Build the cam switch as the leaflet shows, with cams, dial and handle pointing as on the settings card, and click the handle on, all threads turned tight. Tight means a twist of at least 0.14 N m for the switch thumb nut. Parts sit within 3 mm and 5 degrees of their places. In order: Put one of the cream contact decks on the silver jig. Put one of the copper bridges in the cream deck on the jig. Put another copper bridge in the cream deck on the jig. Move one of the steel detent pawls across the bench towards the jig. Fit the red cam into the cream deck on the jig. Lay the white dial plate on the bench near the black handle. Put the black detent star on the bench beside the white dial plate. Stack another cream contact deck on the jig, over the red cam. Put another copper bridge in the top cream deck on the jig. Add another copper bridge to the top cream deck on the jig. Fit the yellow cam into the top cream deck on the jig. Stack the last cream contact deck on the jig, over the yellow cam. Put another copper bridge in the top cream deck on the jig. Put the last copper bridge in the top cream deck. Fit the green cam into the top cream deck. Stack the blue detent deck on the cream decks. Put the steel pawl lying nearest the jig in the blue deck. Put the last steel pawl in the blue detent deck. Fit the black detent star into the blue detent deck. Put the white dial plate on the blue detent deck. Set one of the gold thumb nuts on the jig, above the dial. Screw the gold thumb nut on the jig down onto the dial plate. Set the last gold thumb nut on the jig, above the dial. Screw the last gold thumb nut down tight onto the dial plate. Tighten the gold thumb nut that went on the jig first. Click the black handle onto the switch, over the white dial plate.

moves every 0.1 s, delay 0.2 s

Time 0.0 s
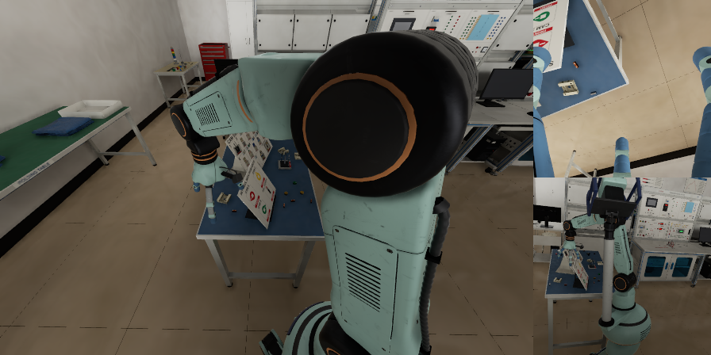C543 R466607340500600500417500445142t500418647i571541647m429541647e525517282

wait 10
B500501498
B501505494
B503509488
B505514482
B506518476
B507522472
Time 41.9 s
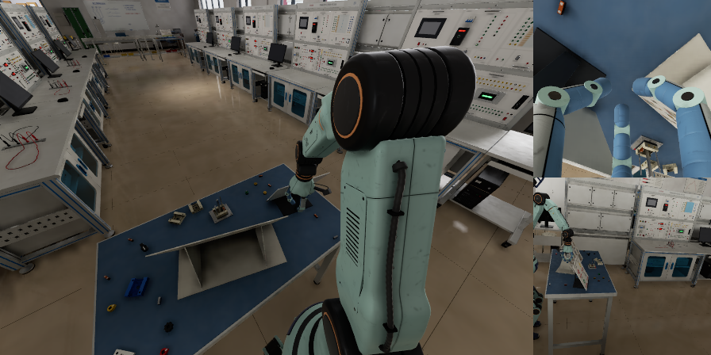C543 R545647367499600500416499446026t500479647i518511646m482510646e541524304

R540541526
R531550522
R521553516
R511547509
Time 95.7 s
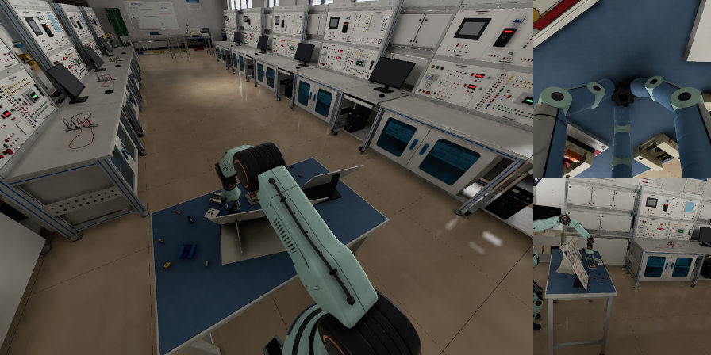C543 R462686391500600500432500574020t500482646i516509646m484509646e499571332

hold
hold
Rt500503499i495498498m505498498
Rt500501500i499500500m501500500
Rt500498500i502501500m498501500
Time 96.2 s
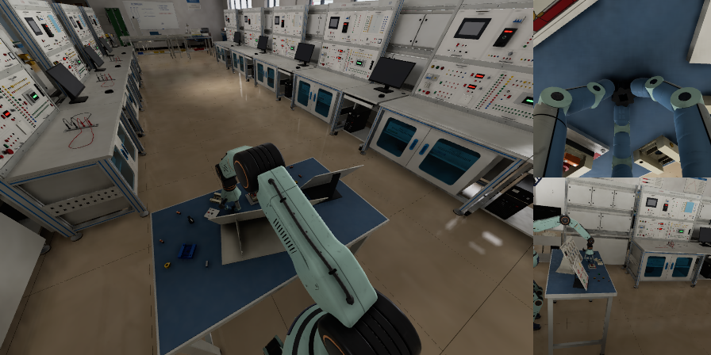C543 R462686391500600500432500574021t500482646i517509646m484509646e499571332

Rt500496500i503502500m497502500
Ri503502500m497502500
hold
R500498500t500495500i504502500m495503500
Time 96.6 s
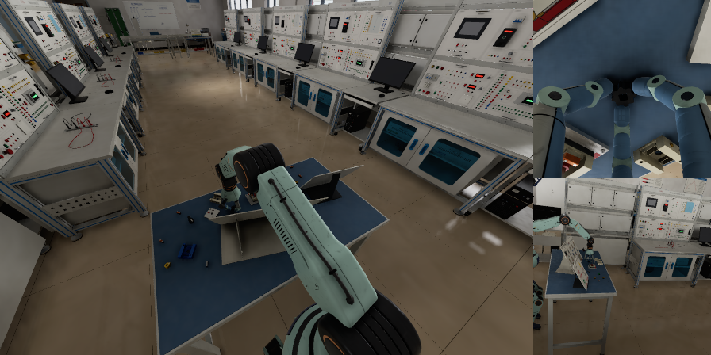C543 R462686391500600500432500574027t500479646i519511646m482511646e499571332

R500486500501501500500t500483500i514508500m485508500
R500470500t500473500i523513500m477513500
R502455499500502500500m480512500
R503446498499504499500
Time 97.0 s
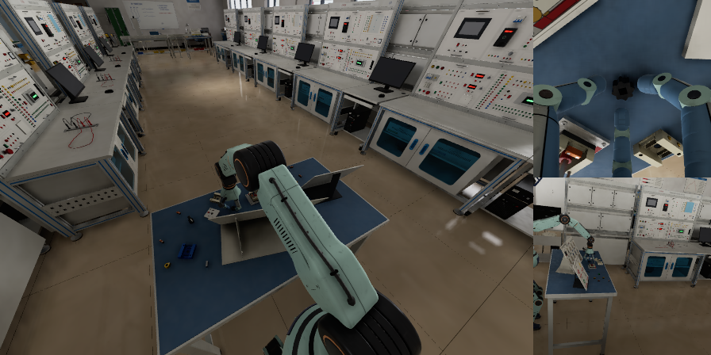C543 R462680391500600501433499574055t500464647i530517647m470517647e500567330

R506442497499505499500
R509441496500505500500
R514442495500505500500
R519443493499506500500m499500500
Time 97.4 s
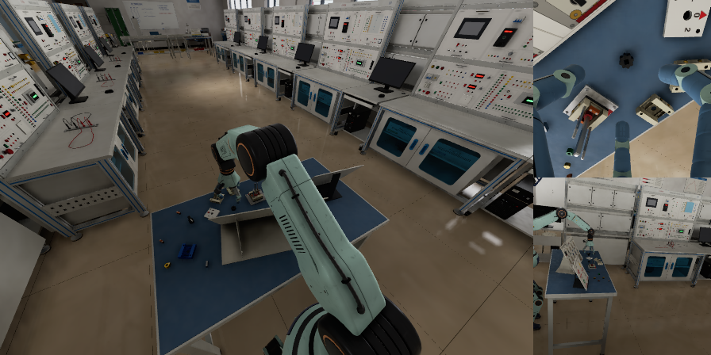C543 R465652389500600501439499579083t500451646i543525647m457525647e505552323

R525446490499506500500
R532450488499506499500
R539458485499506499500
R545464484499507499500
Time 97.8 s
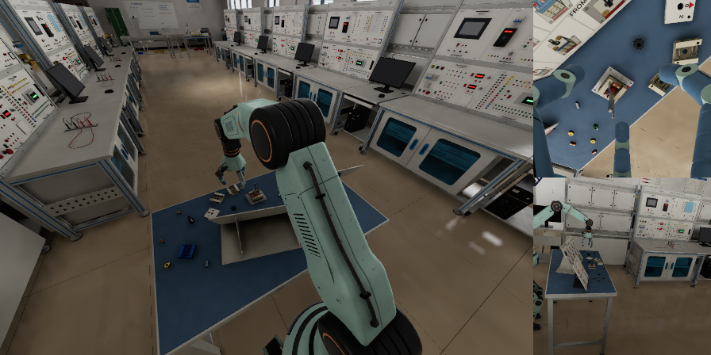C543 R475631386499600501445499584083t500450646i543525647m457525647e514537314

R550473481499506499500
R554482480500505499500
R556490480500505499500
R553496480499505499500
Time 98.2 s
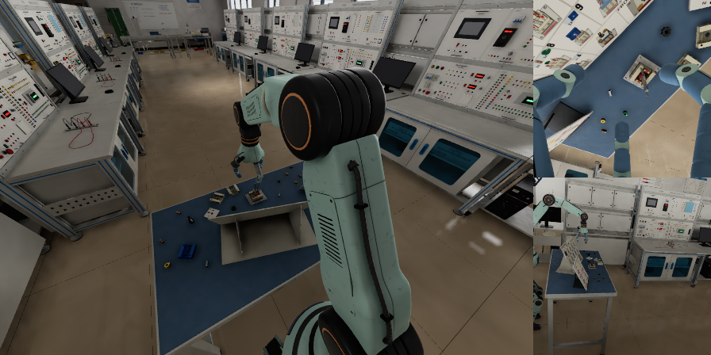C543 R496619378500600501453499588083t500450646i543525647m457525647e526524301

R543499484
R531501489499502499500
R516501495
hold
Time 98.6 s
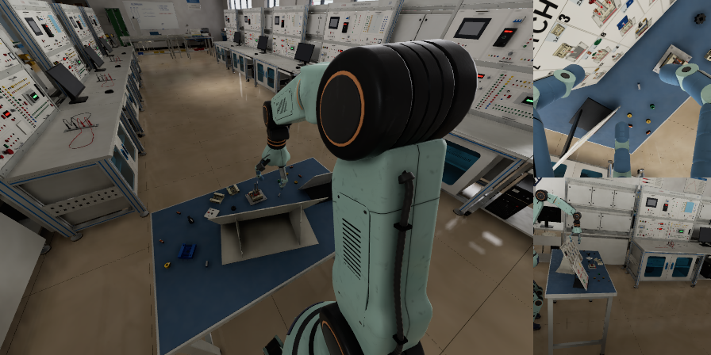C543 R515618370500600500458500591083t500450646i543525647m457525647e533519293

R500501500500500500500
hold
R500500500
hold
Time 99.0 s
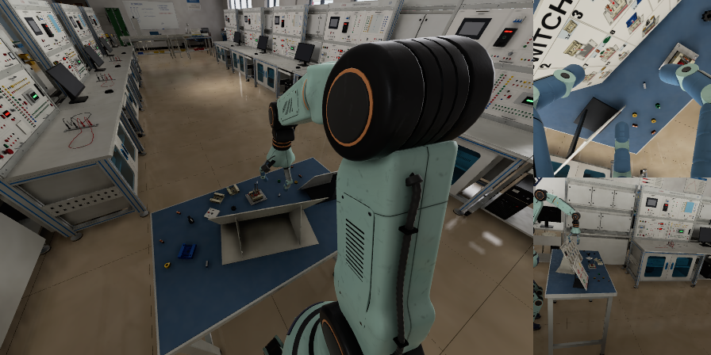C543 R516618370500600500458500591083t500450646i543525647m457525647e534519293

hold
B500499500
B499498499
B498496498
B498494497
B497491495
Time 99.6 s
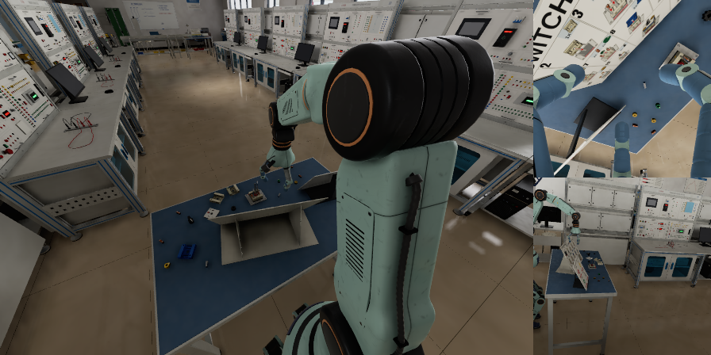C543 R516618370500600500458500591083t500450646i543525647m457525647e534519293

B496489494
B495488493
B495486493
B494484491
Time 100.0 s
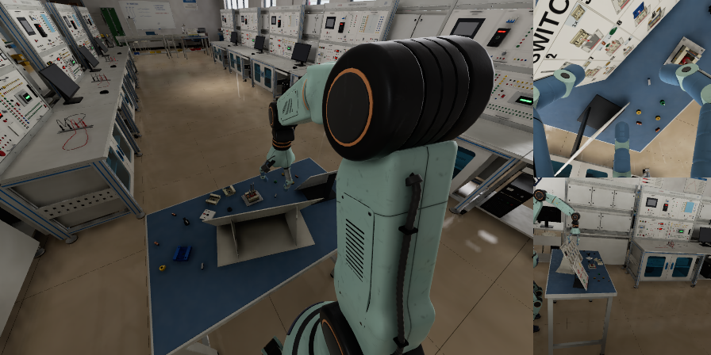C543 R516618370500600500458500591083t500450646i543525647m457525647e534519292

B493482490
B492480489
B492478488
B491476487
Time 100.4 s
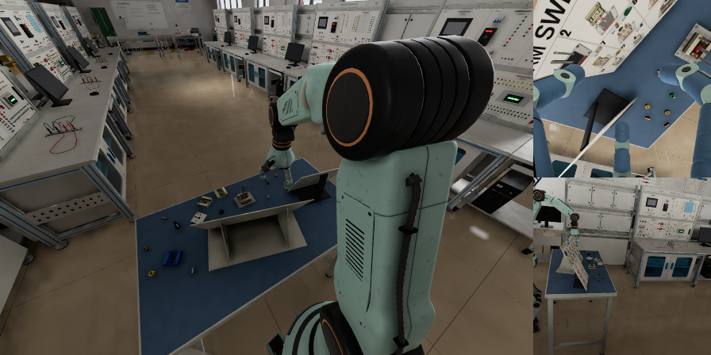C543 R516618370500600500458500591083t500450646i543525647m457525647e534519293

B490475487
B490474486
B489472484
B488470483
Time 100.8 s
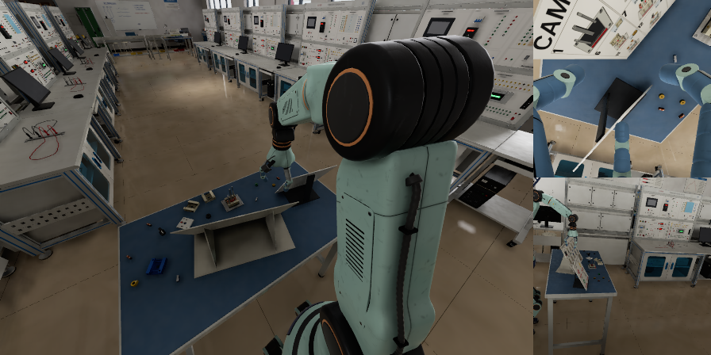C543 R516618370500600500458500591083t500450646i543525647m457525647e534519293

B488469483
B488468483
B487466482
B486465481
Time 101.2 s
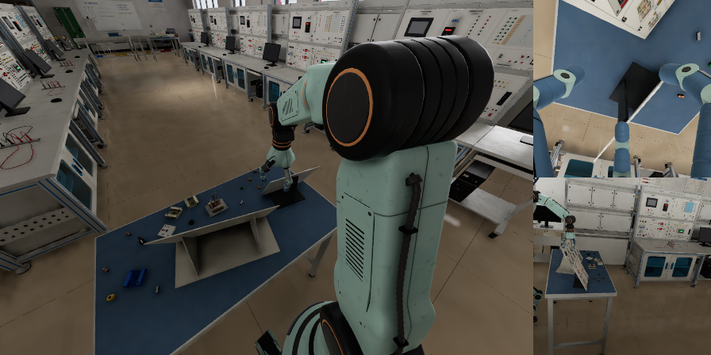C543 R516618370500600500458500591083t500450646i543525647m457525647e536519293

B486464480
B485464480
B485463480
B485462479
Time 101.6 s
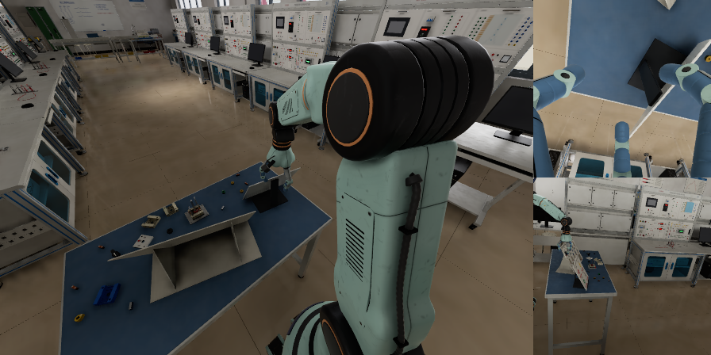C543 R516618370500600500458500591083t500450646i543525647m457525647e536519293

B485461478
B484461478
B484461479
B485461479
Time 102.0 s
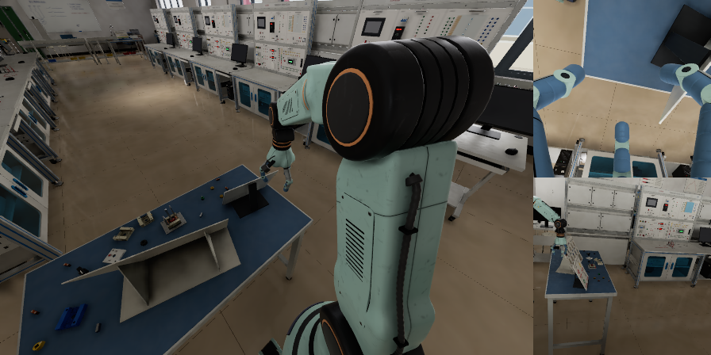C543 R516618370500600500458500591083t500450646i543525647m457525647e536519293

B485460478
B484460478
B484459478
B484460479
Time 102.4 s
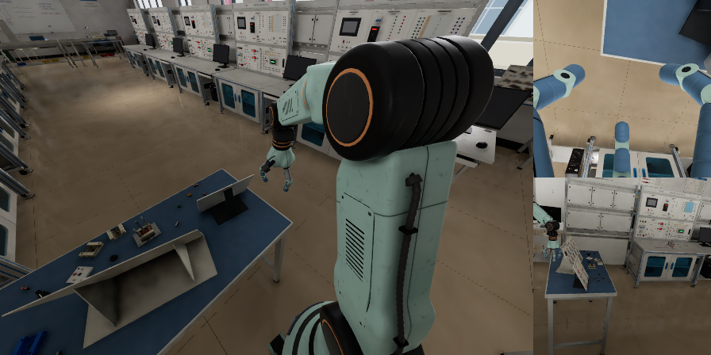C543 R516618370500600500458500591083t500450646i543525647m457525647e534519292

B484460478
B484461478
B485461478
B485462479
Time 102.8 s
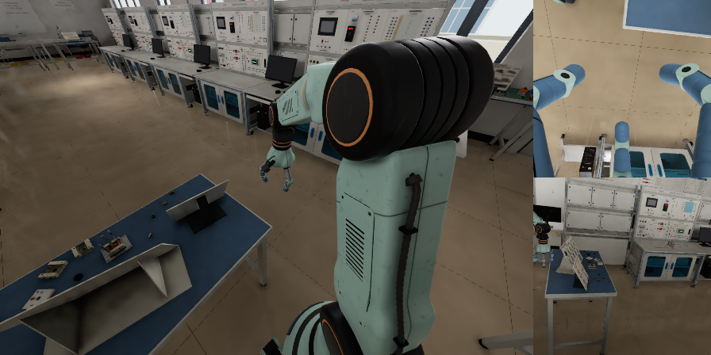C543 R516618370500600500458500591083t500450646i543525647m457525647e536519293

B485463480
B486463480
B486464481
B486465481
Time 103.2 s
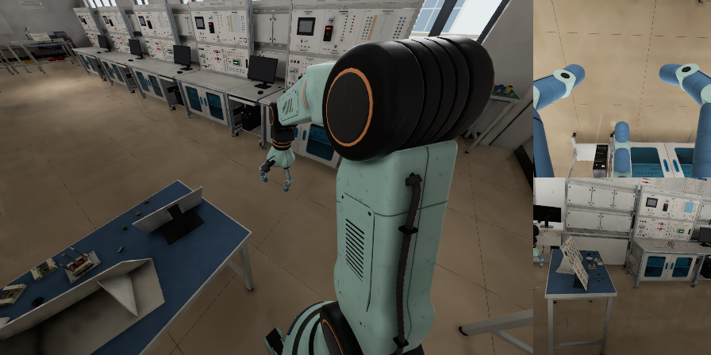C543 R516618370500600500458500591083t500450646i543525647m457525647e536519293

B486466481
B487467482
B488468483
B489470484
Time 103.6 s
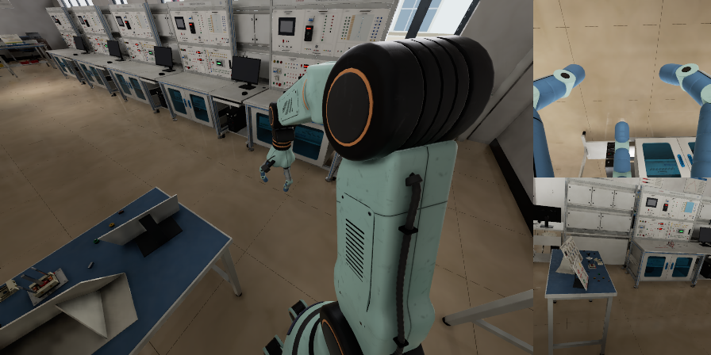C543 R516618370500600500458500591083t500450646i543525647m457525647e536519293

B489472485
B489473485
B490475486
B491477487
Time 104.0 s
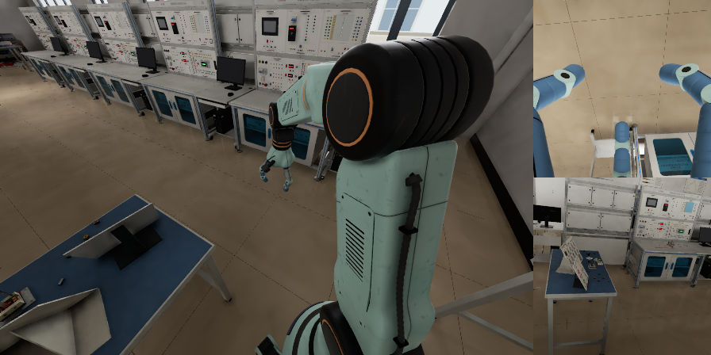C543 R516618370500600500458500591083t500450646i543525647m457525647e534519293

B492478488
B492479489
B493481490
B494484491
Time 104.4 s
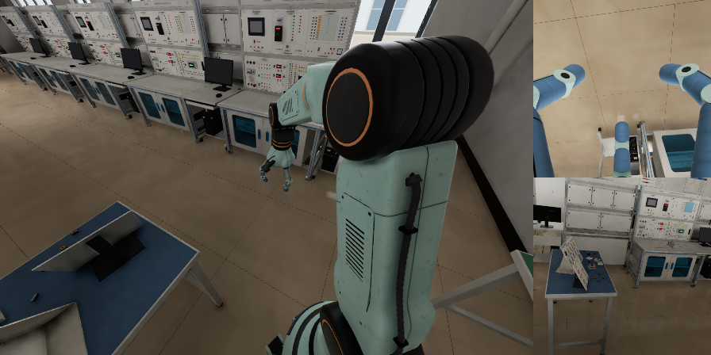C543 R516618370500600500458500591083t500450646i543525647m457525647e534519293

B494486492
B495488493
B496489494
B497491495
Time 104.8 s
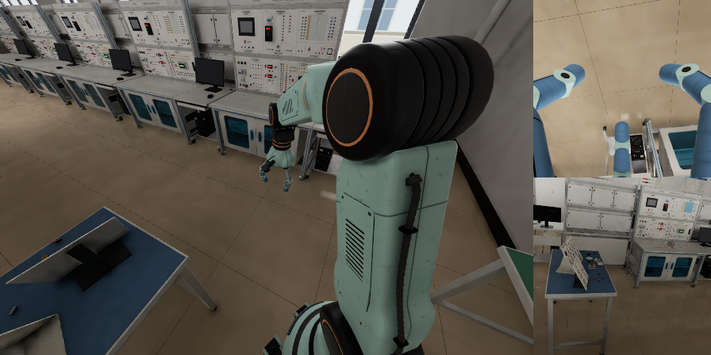C543 R516618370500600500458500591083t500450646i543525647m457525647e534519293

B498493497
B498496498
B499498499
B501499500
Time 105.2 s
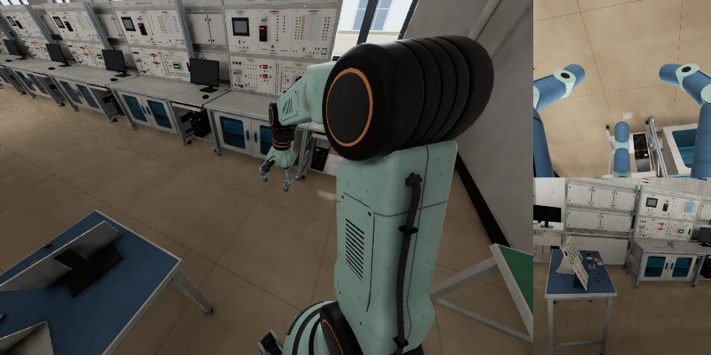C543 R516618370500600500458500591083t500450646i543525647m457525647e534519292

B504498502
B508496505
B512494507
B516492510
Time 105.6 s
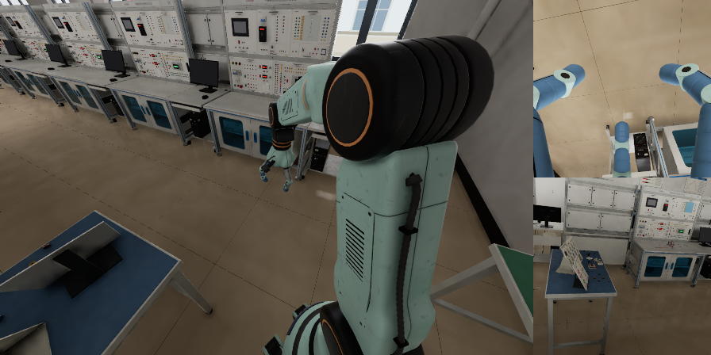C543 R516618370500600500458500591083t500450646i543525647m457525647e534519294

B520490512
B524488515
B529486517
B532485519
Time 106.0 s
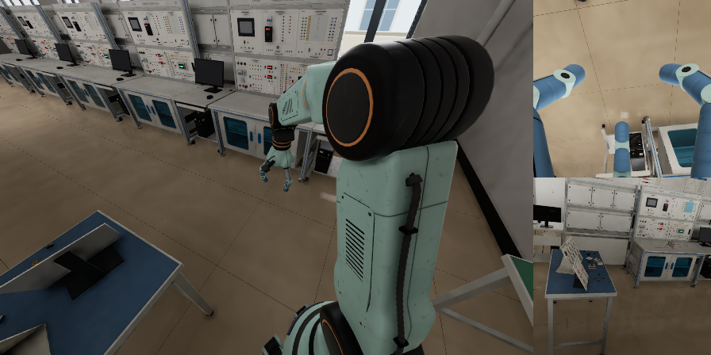C543 R516618370500600500458500591083t500450646i543525647m457525647e534519293

B535483522
B539481525
B543480526
B546479527
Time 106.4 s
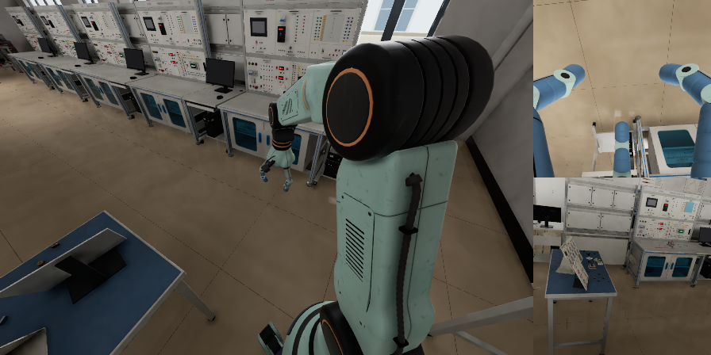C543 R516618370500600500458500591083t500450646i543525647m457525647e534519293

B549477530
B552476532
B555474533
B557473534
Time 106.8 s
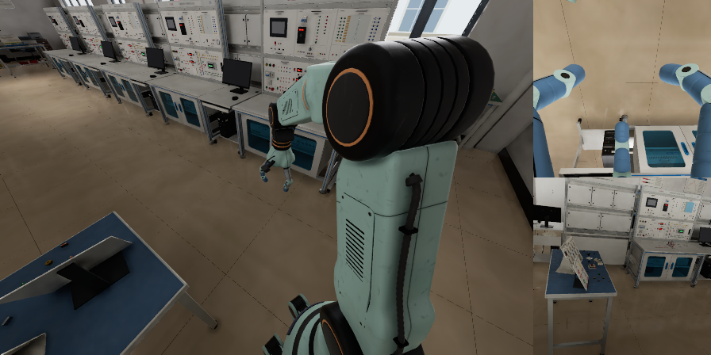C543 R516618370500600500458500591083t500450646i543525647m457525647e534519293

B559473536
B562472538
B564471538
B564470539
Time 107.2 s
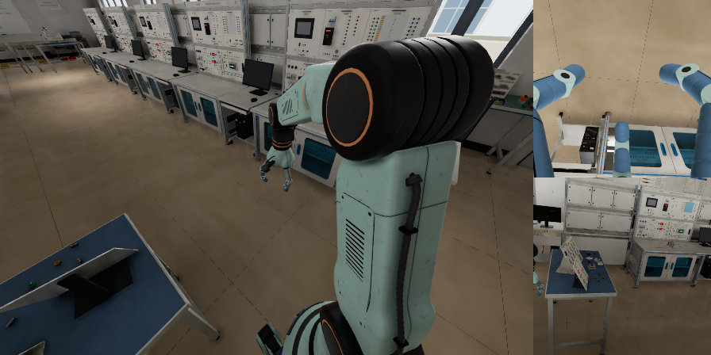C543 R516618370500600500458500591083t500450646i543525647m457525647e532519296

B564470539
B567470540
B567470540
B567470541
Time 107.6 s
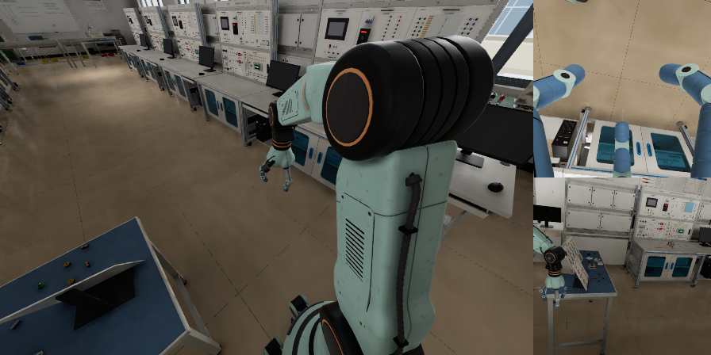C543 R516618370500600500458500591083t500450646i543525647m457525647e533519293

B568469542
B568469542
B568469541
B567469540
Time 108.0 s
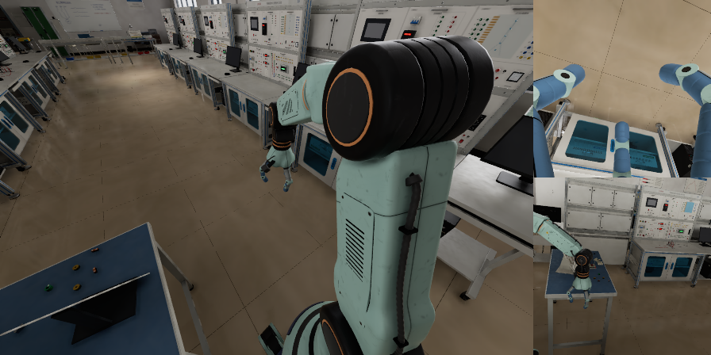C543 R516618370500600500458500591083t500450646i543525647m457525647e533519293

B565470539
B566470540
B563471538
B562472537
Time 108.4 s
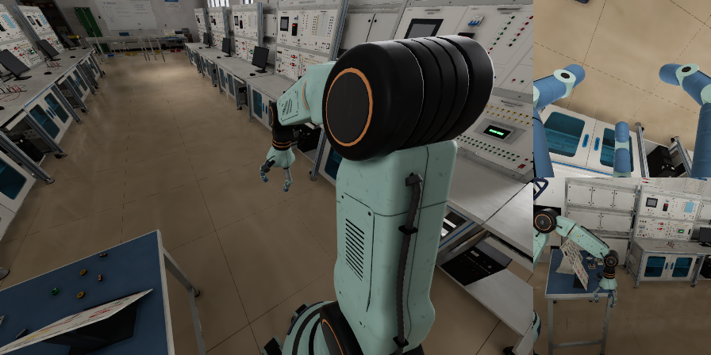C543 R516618370500600500458500591083t500450646i543525647m457525647e533519296

B561472537
B558473536
B556474534
B553475532
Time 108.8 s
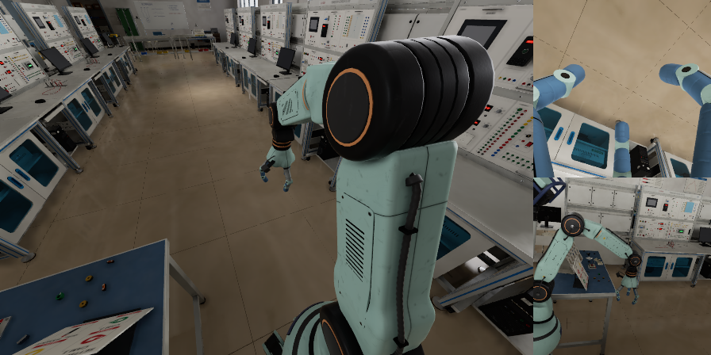C543 R516618370500600500458500591083t500450646i543525647m457525647e533519296

B551476531
B547478529
B543480526
B540481524
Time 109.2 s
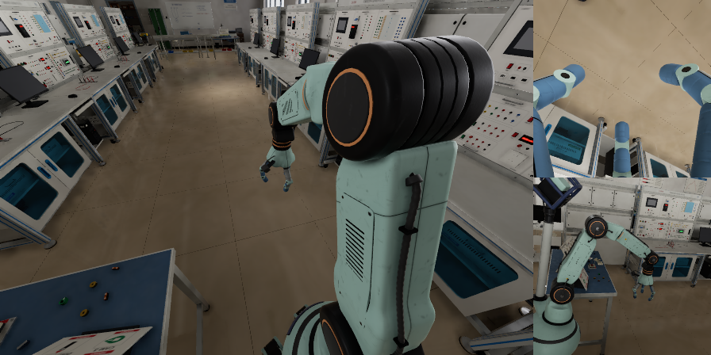C543 R516618370500600500458500591083t500450646i543525647m457525647e533519295

B538482523
B533484521
B530485519
B526487516
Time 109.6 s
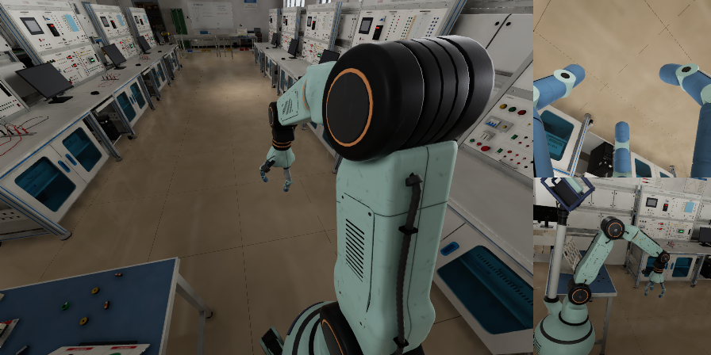C543 R516618370500600500458500591083t500450646i543525647m457525647e534519292

B522489513
B519491511
B514494509
B510496506
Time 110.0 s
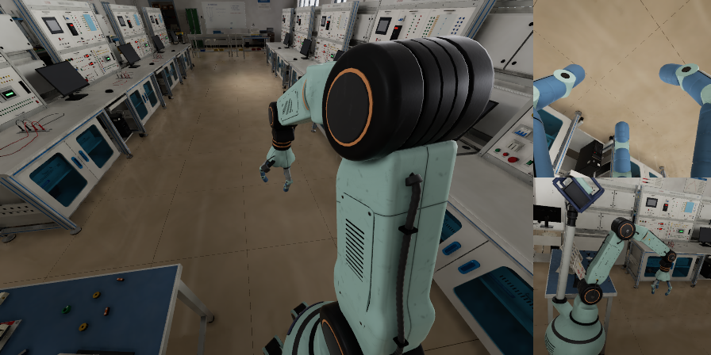C543 R516618370500600500458500591083t500450646i543525647m457525647e534519292

B506497504
hold
B503498502
B507497504
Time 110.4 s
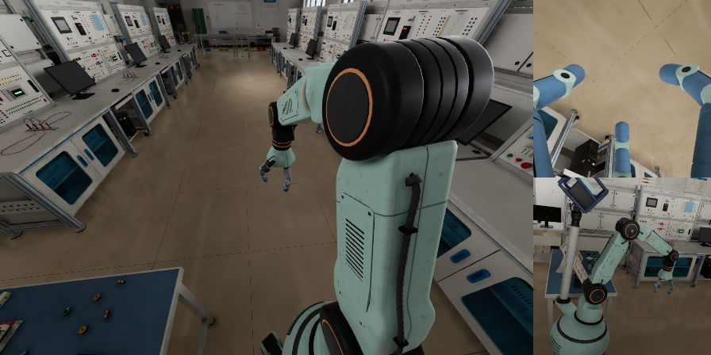C543 R516618370500600500458500591083t500450646i543525647m457525647e534519292

B512494508
B516492512
B521490514
B525488517
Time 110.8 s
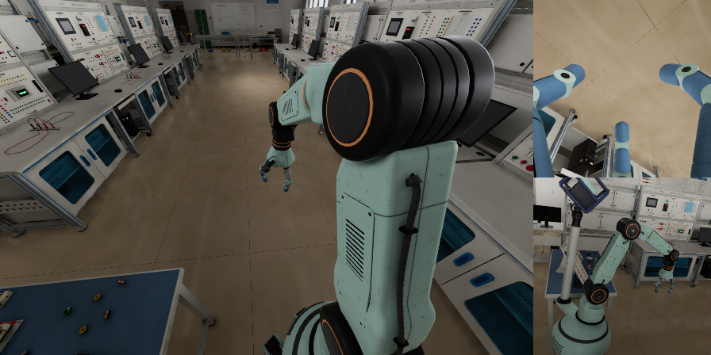C543 R516618370500600500458500591083t500450646i543525647m457525647e534519293

B529486520
B533485523
B537483525
B540481528
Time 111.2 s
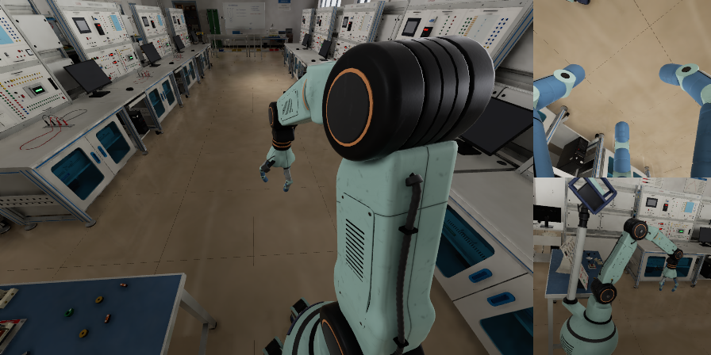C543 R516618370500600500458500591083t500450646i543525647m457525647e534519293

B544480530
B548478533
B550477535
B553476537
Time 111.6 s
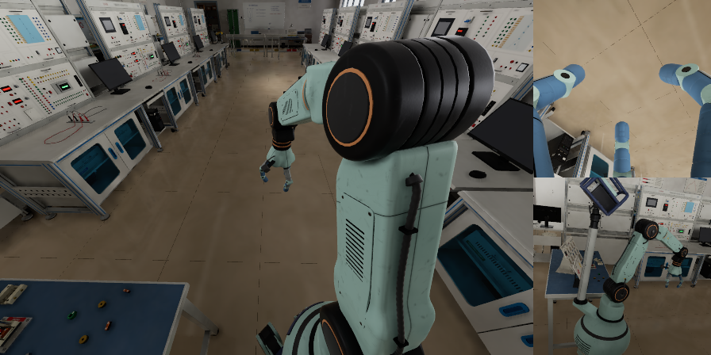C543 R516618370500600500458500591083t500450646i543525647m457525647e533519296

B557475538
B558474539
B561473542
B563472544
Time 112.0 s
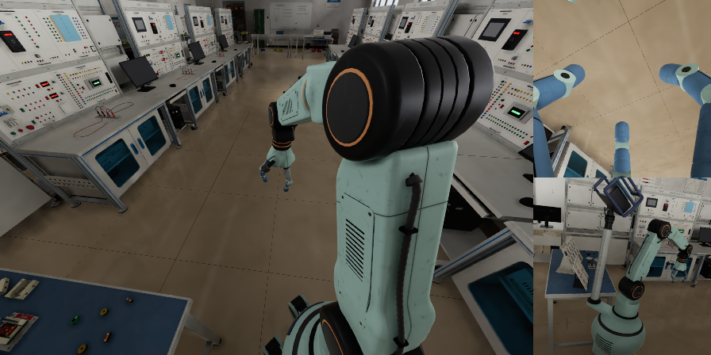C543 R516618370500600500458500591083t500450646i543525647m457525647e534519293

B565471545
B565471545
B566471545
B567470545
